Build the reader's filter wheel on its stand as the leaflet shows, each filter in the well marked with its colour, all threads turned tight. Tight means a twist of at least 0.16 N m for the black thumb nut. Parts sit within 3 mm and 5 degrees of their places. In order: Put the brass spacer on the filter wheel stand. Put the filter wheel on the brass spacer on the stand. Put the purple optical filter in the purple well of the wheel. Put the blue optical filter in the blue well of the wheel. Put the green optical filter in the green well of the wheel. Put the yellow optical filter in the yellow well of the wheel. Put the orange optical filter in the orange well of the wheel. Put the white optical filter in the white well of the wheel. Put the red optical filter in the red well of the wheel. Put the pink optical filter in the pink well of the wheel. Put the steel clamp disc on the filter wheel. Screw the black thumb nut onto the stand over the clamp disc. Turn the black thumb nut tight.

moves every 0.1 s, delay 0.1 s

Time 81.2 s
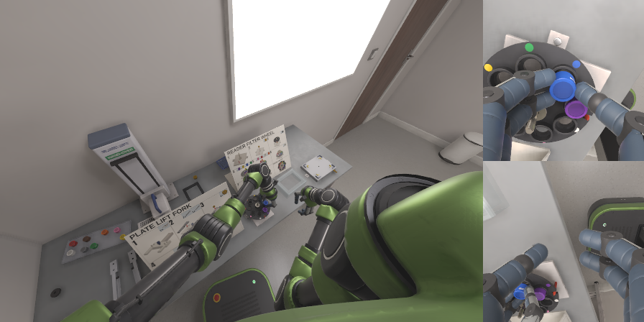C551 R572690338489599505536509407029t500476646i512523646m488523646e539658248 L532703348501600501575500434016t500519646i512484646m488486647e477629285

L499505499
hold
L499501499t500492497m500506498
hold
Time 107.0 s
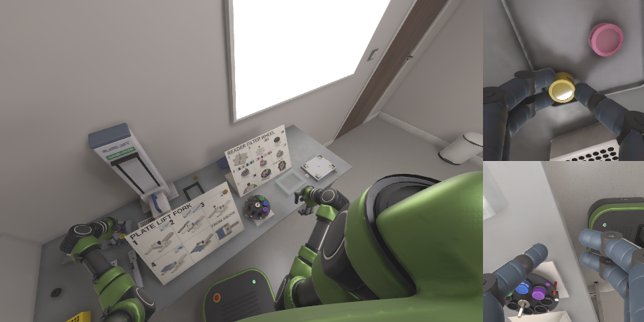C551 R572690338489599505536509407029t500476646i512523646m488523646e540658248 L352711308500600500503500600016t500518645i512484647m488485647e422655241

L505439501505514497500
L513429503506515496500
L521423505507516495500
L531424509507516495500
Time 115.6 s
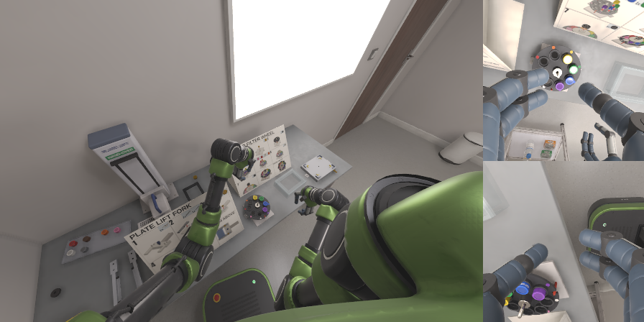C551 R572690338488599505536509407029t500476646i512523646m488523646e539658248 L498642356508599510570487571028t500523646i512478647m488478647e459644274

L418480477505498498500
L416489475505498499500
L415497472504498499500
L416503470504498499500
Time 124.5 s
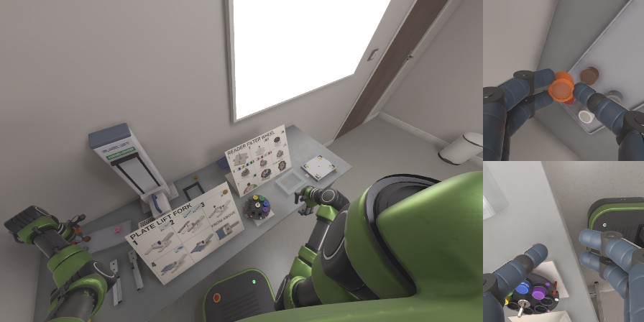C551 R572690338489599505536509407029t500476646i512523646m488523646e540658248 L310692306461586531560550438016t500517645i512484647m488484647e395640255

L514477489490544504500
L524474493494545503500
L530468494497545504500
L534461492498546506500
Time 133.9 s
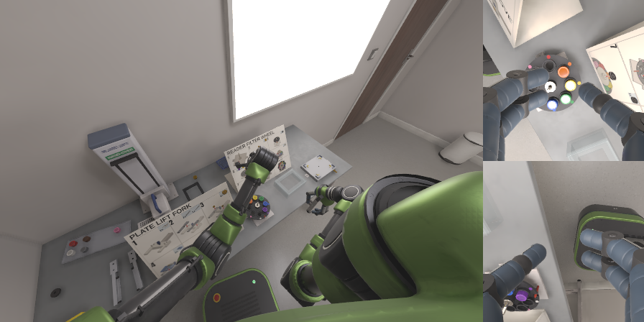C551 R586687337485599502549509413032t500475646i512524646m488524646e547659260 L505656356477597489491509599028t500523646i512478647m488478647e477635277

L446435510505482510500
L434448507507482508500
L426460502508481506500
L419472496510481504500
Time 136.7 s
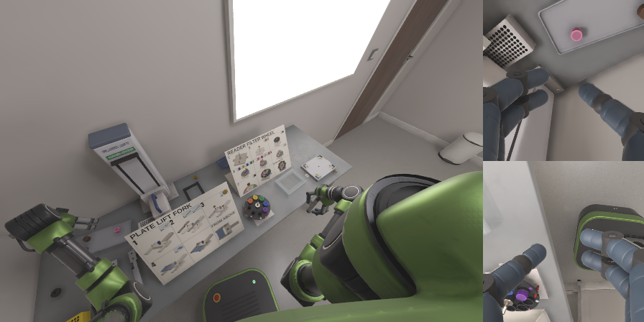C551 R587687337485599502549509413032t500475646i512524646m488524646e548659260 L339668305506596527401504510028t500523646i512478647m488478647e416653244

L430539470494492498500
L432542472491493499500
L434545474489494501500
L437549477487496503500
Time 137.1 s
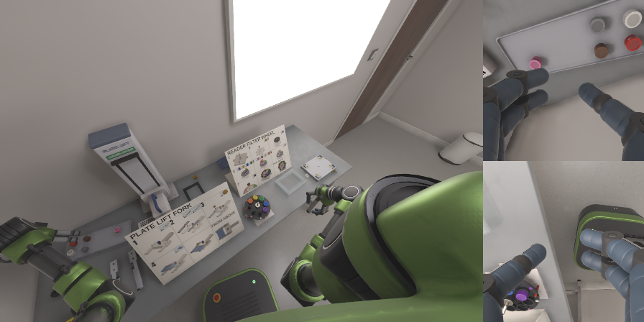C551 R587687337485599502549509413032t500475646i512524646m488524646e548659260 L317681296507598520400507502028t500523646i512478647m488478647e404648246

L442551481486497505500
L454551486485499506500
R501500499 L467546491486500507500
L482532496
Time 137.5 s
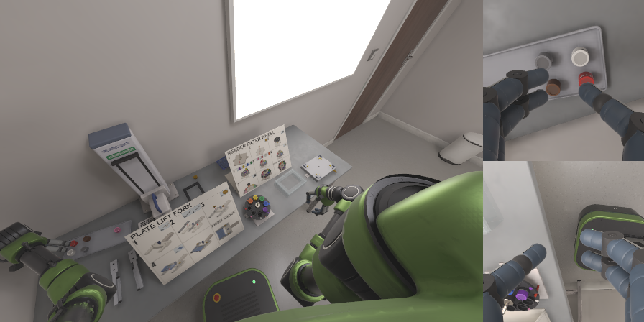C551 R587687337485599502549509413032t500475646i512524646m488524646e548659260 L301697290503600505400503498028t500523646i512478647m488478647e394641249

L492517499494501504500
hold
hold
hold
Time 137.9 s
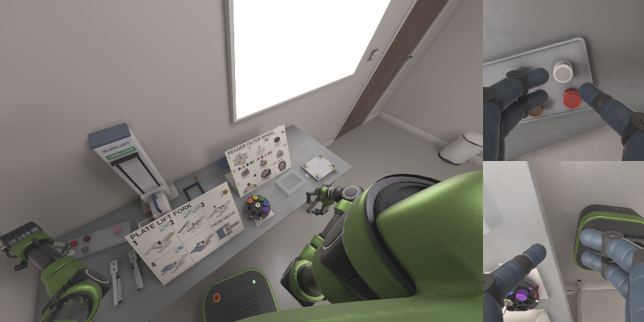C551 R587687337485599502549509413032t500475646i512524646m488524646e548659260 L298702289500600500400500499028t500523646i512478647m488478647e393640251

hold
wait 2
R501501500 L502499500
hold
hold
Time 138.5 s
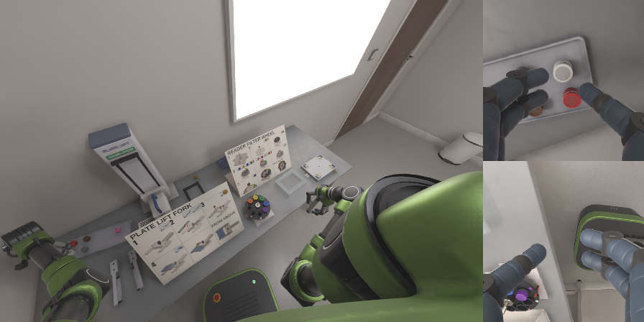C551 R587687337485599502549509413032t500475646i512524646m488524646e548659260 L298702290500600500400500499028t500523646i512478647m488478647e393640251

hold
hold
L500506500500502500500t500502500i500498500m500498500
L499514501500503500500
L499522500500503500500
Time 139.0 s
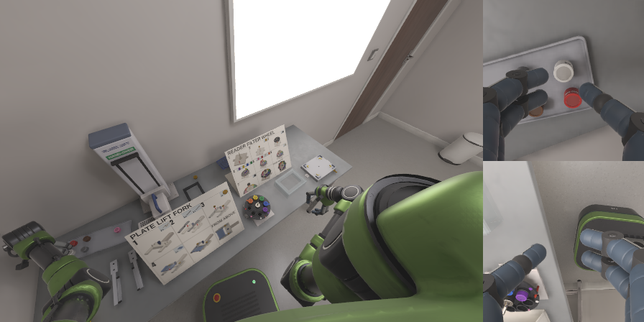C551 R587687337485599502549509413032t500475646i512524646m488524646e548659260 L298703290500600500400500501031t500525646i512477647m488477647e393639251

L499525500
L500523499
L501519499
hold
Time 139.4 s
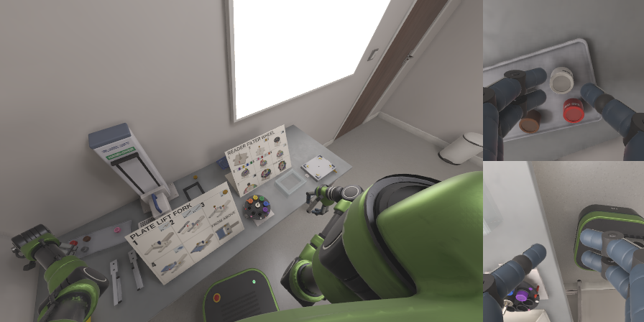C551 R587687337485599502549509413032t500475646i512524646m488524646e548659260 L298711290500600500400500502032t500525646i512476647m488476647e391638252

L501505500
hold
hold
hold
Lt500495500i500505500m500505500
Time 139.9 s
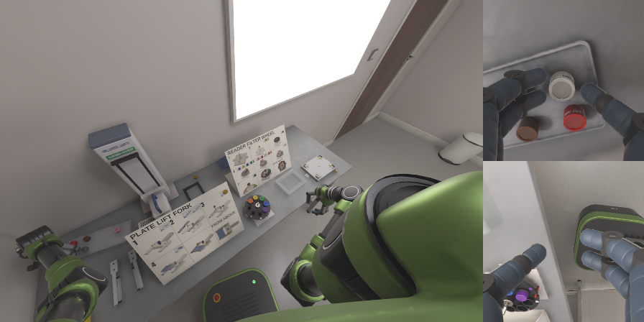C551 R587687337485599502549509413032t500475646i512524646m488524646e548659260 L298713290500600500400500502032t500525646i512476647m488476647e391638252

L501500499i500506500m500506500
L501500499500499500500t500495500i500506500
L501500499500498500500t500494500i500506500m500506500
Lt500495500i500506500m500506500
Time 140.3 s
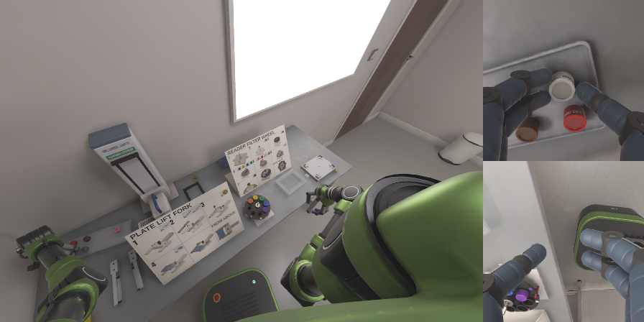C551 R587687337485599502549509413032t500475646i512524646m488524646e548659260 L298713290500600500400500501020t500519646i512482647m488482647e391638252

L501498499500498501500t500499500i500503500m500506500
L501499499500498501500t500497499i500503499m500502499
L501499499500498500500t500493497i500505498m500504498
L501499500500498500500t500490496i500506497m500505497
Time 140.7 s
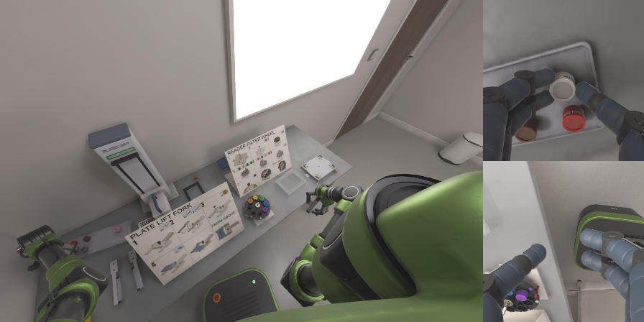C551 R587687337485599502549509413032t500475646i512524646m488524646e548659260 L298713290499600500400499499017t500519646i512484647m488484647e391638252

L500498500500498500500t500493497i500504498m500504498
L501497500500498500500i500505498
L501493499m500505498
L501483499501502500500i500506498
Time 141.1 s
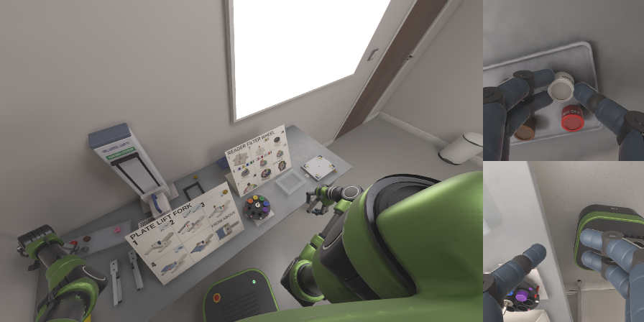C551 R587687337485599502549509413032t500475646i512524646m488524646e548659260 L298712290500600500400500497017t500517645i512483647m488484647e391638252

L502470499502506500500t500494498
L509454498504509500500
L520443496507509499500
L536437497509510499500t500493498i500507498m500506498
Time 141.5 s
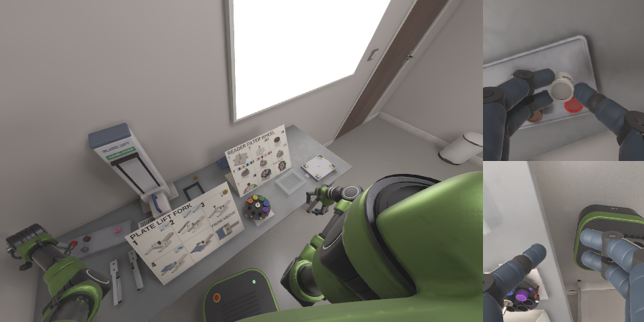C551 R587687337485599502549509413032t500475646i512524646m488524646e548659260 L300701290500600503400500504017t500517645i512483647m488484646e395642249

L550437500510510499500
L562442505510511499500t500492498m500507498
L569447510509512500500
L573453514508512500500t500492497i500507497
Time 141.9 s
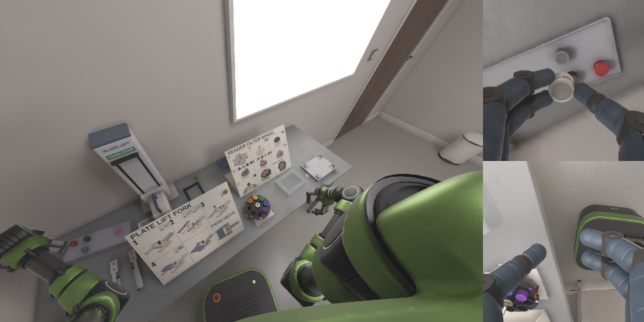C551 R587687337485599502549509413032t500475646i512524646m488524646e548659260 L316682291501599514401498515016t500517645i512484647m488484647e408650243

L575457518507512501500
L577460521507513501500
L577462523506513502500
L578465525506513503500
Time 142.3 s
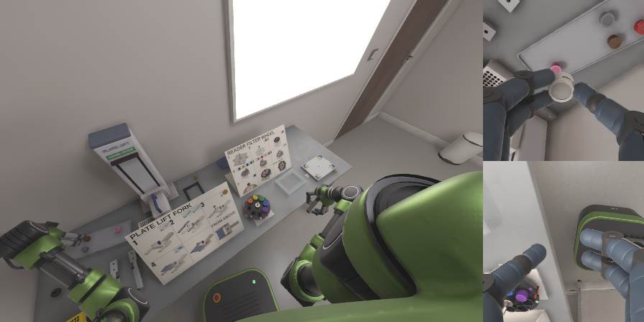C551 R587687337485599502549509413032t500475646i512524646m488524646e548659260 L340669298500598521404494528016t500517645i512484646m488484647e421655240

L578467526505513503500
L578469528504513503500
L578469529503514504500
L578471529503514504500
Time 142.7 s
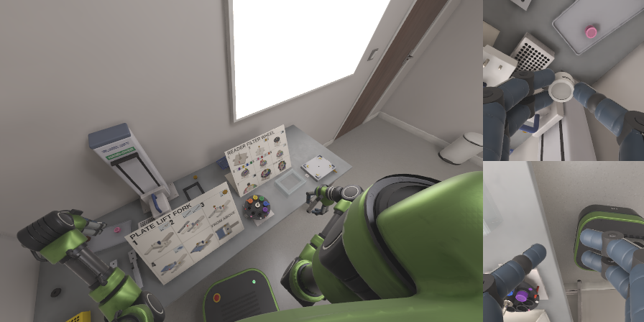C551 R587688337485599502549509413032t500475646i512524646m488524646e547659260 L364659307499597525410488541016t500517645i512484646m488484647e431657237

L578472529502514504500
L578473530502513504500
L579474530501513505500
L579475530500513505500
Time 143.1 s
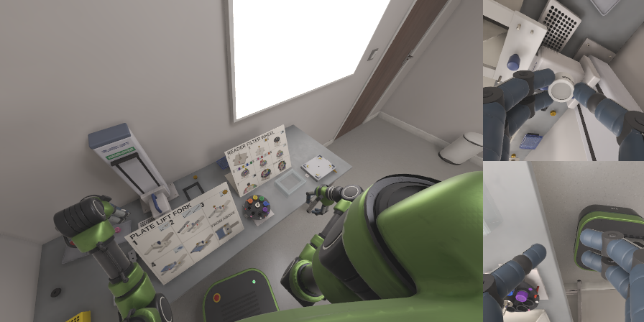C551 R587688337485599502549509413032t500475646i512524646m488524646e547659260 L388650316497596527417483553016t500517645i512484646m488484647e437658237

L580476529500513505500
L580477528499512504500
L581479528499512504500
L582480527498511504500
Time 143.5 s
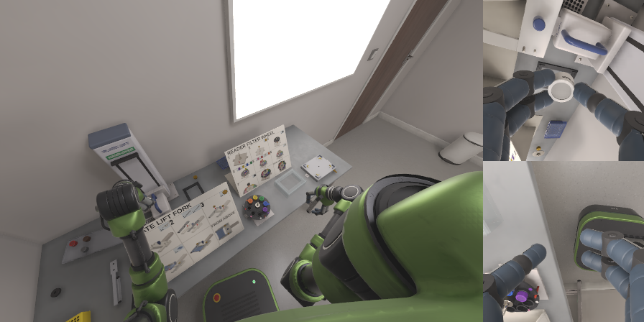C551 R587688337485599502549509413032t500475646i512524646m488524646e547659260 L413643325495596527426478564016t500517645i512484646m488484647e440657243

L583482526498511504500
L584483524497510503500
L584486522497510503500
L584488519496509503500
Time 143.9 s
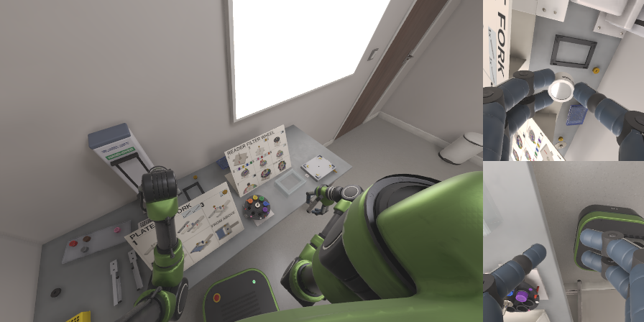C551 R587688337485599502549509413032t500475646i512524646m488524646e547659260 L439638334493597525435477573016t500517645i512484646m488484647e447655253

L585491517496509503500
L586494514496508502500
L586498512496507501500
L586503508496506501500
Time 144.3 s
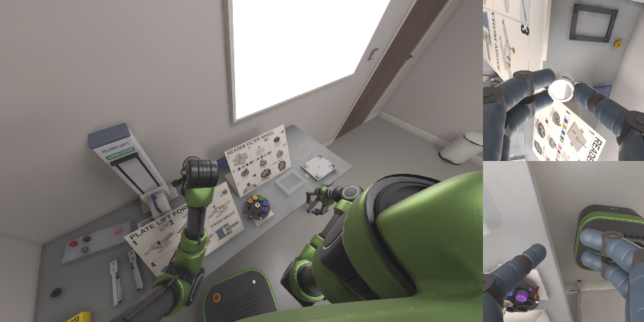C551 R587688337485599502549509413032t500475646i512524646m488524646e547659260 L466636339492598521443479579016t500517645i512484646m488484647e458650261

L585509505495505500500
L584517501495503500500
L581524497495502499500
L577534493495501499500
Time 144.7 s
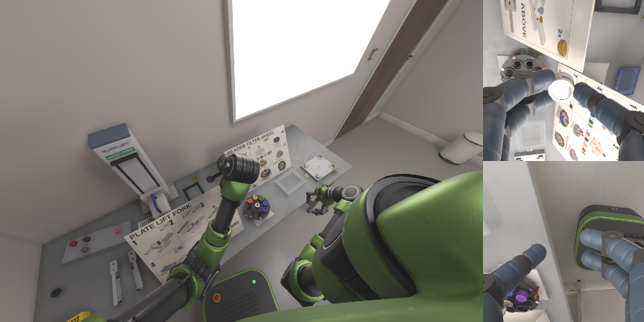C551 R586688337485599502549509413032t500475646i512524646m488524646e547659260 L492640341492598515446483582016t500517645i512484646m488484647e470646264

L571543490495500498500
L563554488494499497500
L554563487494497497500
L542571488494496496500
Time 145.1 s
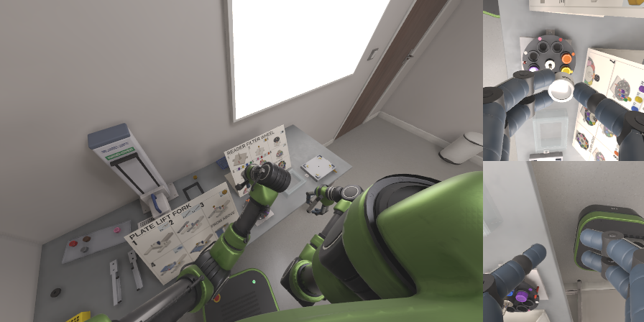C551 R586688337485599502549509413032t500475646i512524646m488524646e547659260 L514656338493599509445489583016t500517645i512484646m488484647e476645262

L532576488495494496500
L521575491495493496500
L514570492496493496500
L507559495496493496500
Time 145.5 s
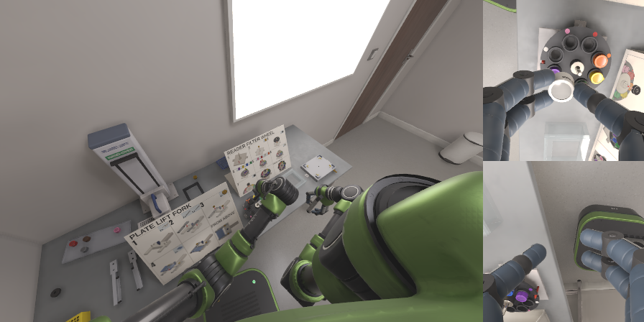C551 R586688337485599502549509413032t500475646i512524646m488524646e547659260 L523679335496600503439495579016t500517645i512484646m488484647e477646259

L503548497497494496500
L500538498
L499533498
L499530498
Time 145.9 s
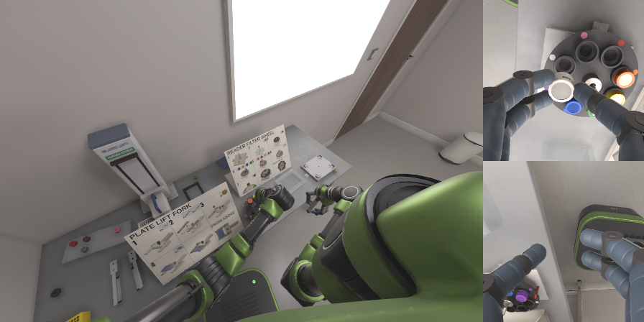C551 R586688337485599502549509413032t500475646i512524646m488524646e547659260 L524694334499600500435500576016t500517645i512484646m488484647e476646259

L499528499
L499520499
hold
hold
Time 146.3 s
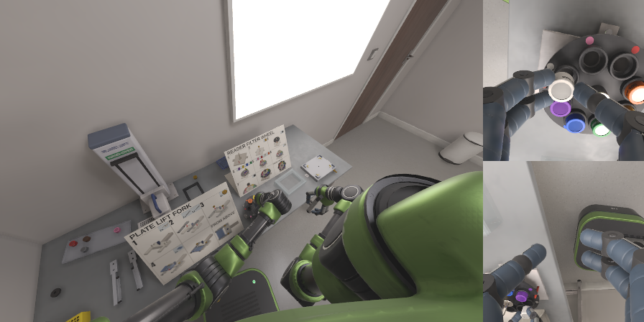C551 R586688337485599502549509413032t500475646i512524646m488524646e547659260 L524701334500600500435500576016t500517645i512484646m488484647e475647259

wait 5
L499499498
hold
hold
hold
L498502501499500499500
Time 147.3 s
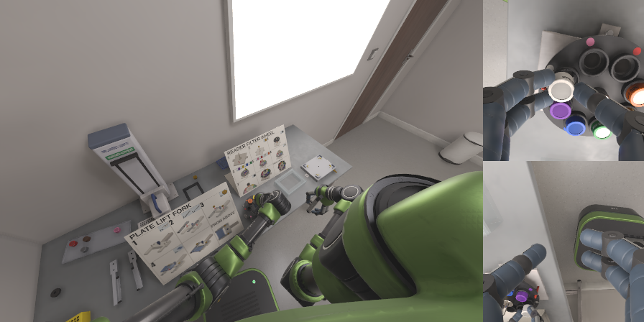C551 R586688337485599502549509413032t500475646i512524646m488524646e547659260 L524701334500600500435500576016t500517645i512484646m488484647e475647258

L497504503497500498500
L497506504
L498506502
L499506500
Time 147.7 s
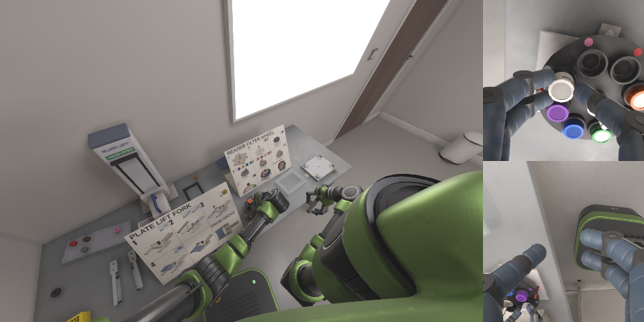C551 R586688337485599502549509413032t500475646i512524646m488524646e547659260 L523703335501600497435503576016t500517645i512484646m488484647e475646260

L499507499
Lt500493498m500508497
hold
hold
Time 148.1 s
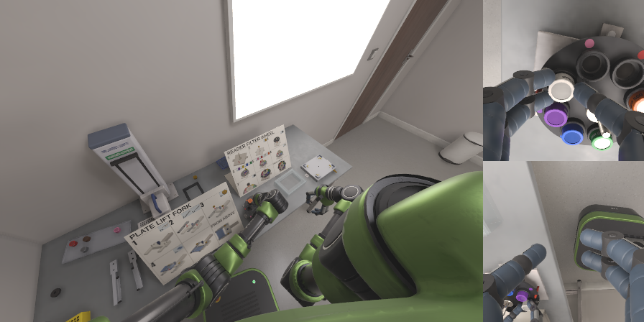C551 R586688337485599502549509413032t500475646i512524646m488524646e547659260 L523705335501600497435503576016t500517645i512484646m488484646e475646260

hold
L499500499500499500500t500496499i500503499m500504499
Lt500499500i500500501m500500501
L499500499500498500500t500501500i500498500m500498500
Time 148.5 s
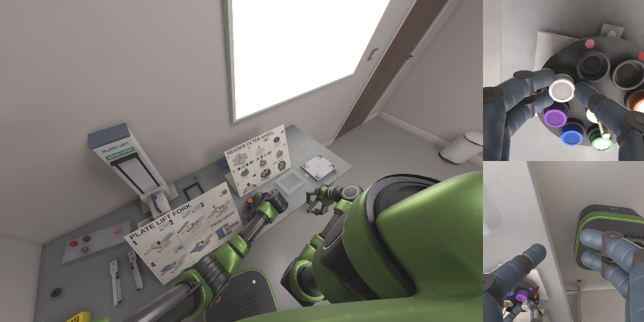C551 R586688337485599502549509413032t500475646i512524646m488524646e547659260 L523705335501600497435503576017t500518646i512483647m488484646e475646260

Lt500503500i500497500m500497500
L500500499500498500500t500504500i500496500m500496500
L500499499i500497500m500496500
L500497499500498500500t500503500
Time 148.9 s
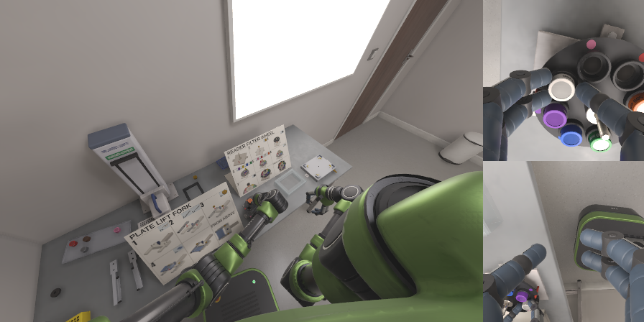C551 R586688337485599502549509413032t500475646i512524646m488524646e547659260 L523705335501600497433503574025t500522646i512480647m488480647e475646260

L499493499m500498500
L499483499500501499500
L499471499501503500500
L499453499502504500500i500499500
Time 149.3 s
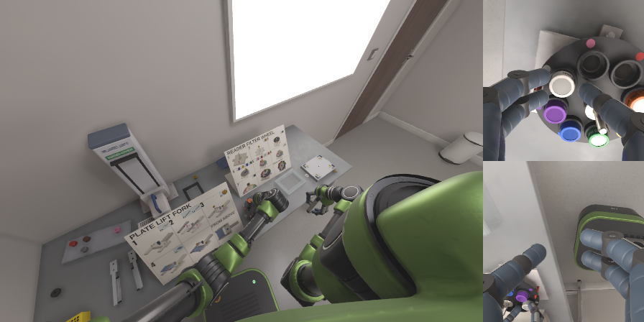C551 R586688337485599502549509413032t500475646i512524646m488524646e547659260 L523701335502600497433503575027t500523646i512479647m488479647e475646260

L497438498504503501500
L493426499506502501500
L487420499508501502500
L479418500509500502500
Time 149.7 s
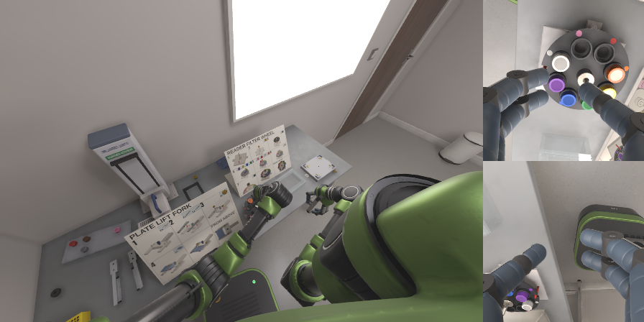C551 R586688337485599502549509413032t500475646i512524646m488524646e547659260 L521680336501600503436498577028t500523646i512478647m488479647e475646259

L471419500509500503500
L461423501509499503500
L451429501508499503500
L441436501508498503500
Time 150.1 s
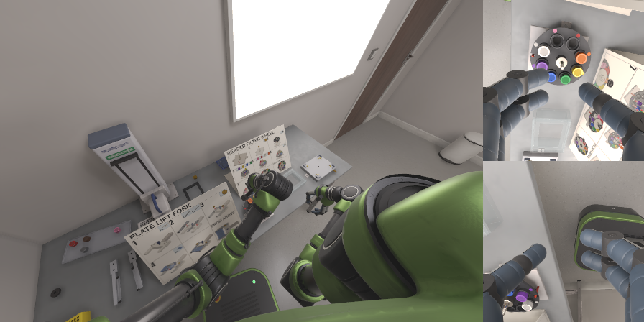C551 R586688337485599502549509413032t500475646i512524646m488524646e547659260 L511656336499599513436489576028t500523646i512478647m488479647e474646260

L434443500507497503500
L428452499507497502500
L423459497507496502500
L419466496506496502500
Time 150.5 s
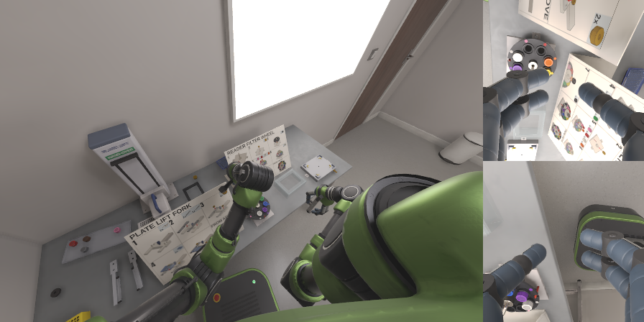C551 R586688337485599502549509413032t500475646i512524646m488524646e547659260 L490639337496598521434482573028t500523646i512478647m488479647e468648261

L417471494506495502500
L415477493506495502500
L414482491506495501500
L413487490505495501500
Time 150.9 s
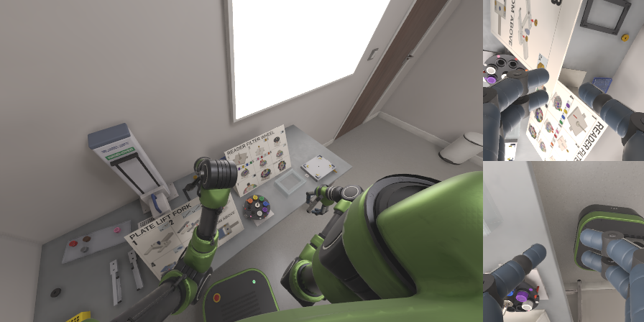C551 R586688337485599502549509413032t500475646i512524646m488524646e547659260 L463631335494596527430477568028t500523646i512478647m488479647e459650261

L413490489504494501500
L413493487504494501500
L414496486504493501500
L414499484503493500500
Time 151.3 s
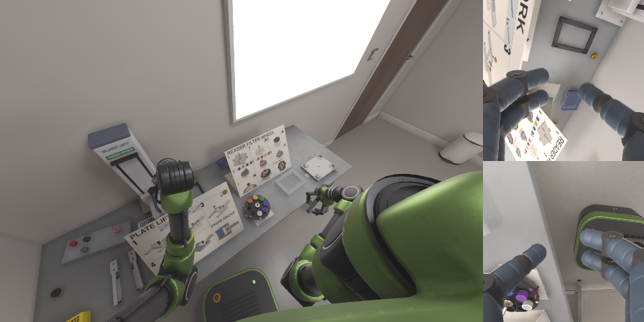C551 R587688337485599502549509413032t500475646i512524646m488524646e547659260 L436629332492595530426474562028t500523646i512478647m488479647e448653258

L414501483503493500500
L414503482502493499500
L414505482502493499500
L415507481502492499500
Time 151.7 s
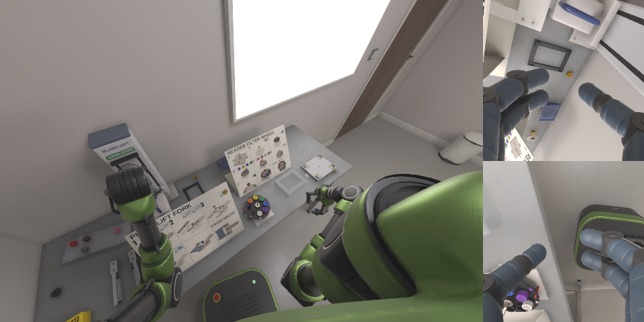C551 R587688337485599502549509413032t500475646i512524646m488524646e547659260 L409629327491594532422474556028t500523646i512478647m488479647e437654254

L415510480501492499500
L416512480501492499500
L416514479500492499500
L417516479500492498500
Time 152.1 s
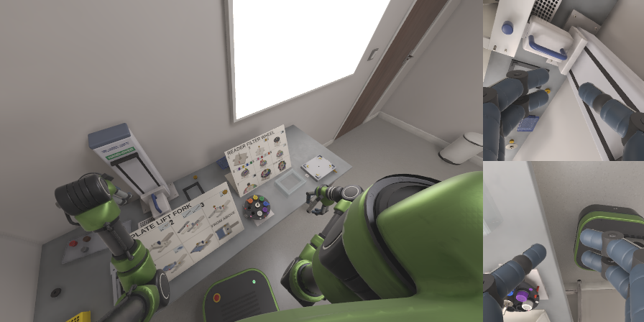C551 R587688337485599502549509413032t500475646i512524646m488524646e547659260 L383633322490594532417475549028t500523646i512478647m488479647e429654251

L417518479499492498500
L418521479499492498500
L419523479498492498500
L420527479497492498500
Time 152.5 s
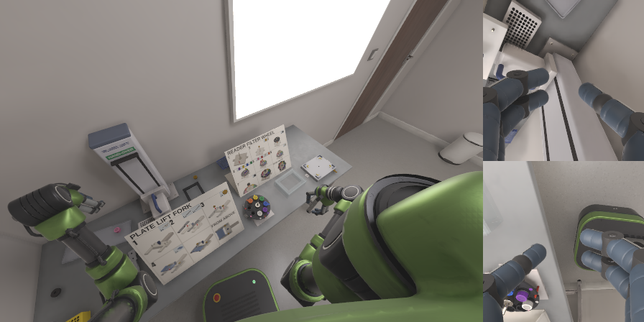C551 R587688337485599502549509413032t500475646i512524646m488524646e547659260 L357639315491595530412478542028t500523646i512478647m488479647e420653249

L421529479496491497500
L423533480496491497500
L425537480496491497500
L427542481495492497500
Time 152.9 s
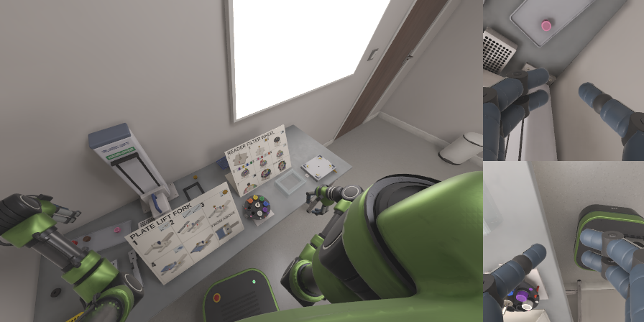C551 R587687337485599502549509413032t500475646i512524646m488524646e548659260 L332649309492596525408484535028t500523646i512478647m488479647e410649249

L430546482494492497500
L434551484493492497500
L438557486492492497500
L445563488492492497500
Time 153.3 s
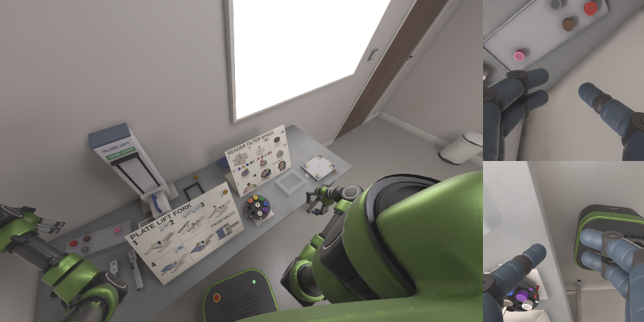C551 R587687337485599502549509413032t500475646i512524646m488524646e548659260 L310665303495598518404490528028t500523646i512478647m488479647e400644250

L452569490491492497500
L462573492491492497500
L471574494490493497500
L482569497490494498500
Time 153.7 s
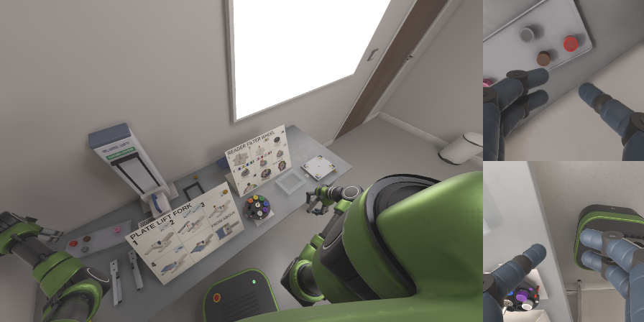C551 R587687337485599502549509413032t500475646i512524646m488524646e548659260 L296688300499600508402497520028t500523646i512478647m488479647e391638252

L490560499491496498500
L497540501
L500521501497499500500
hold
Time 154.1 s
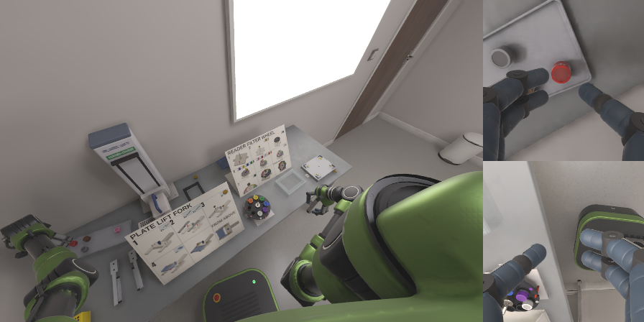C551 R587687337485599502549509413032t500475646i512524646m488524646e548659260 L293703299501600500401501516028t500523646i512478647m488479647e386632256

hold
hold
hold
hold
hold
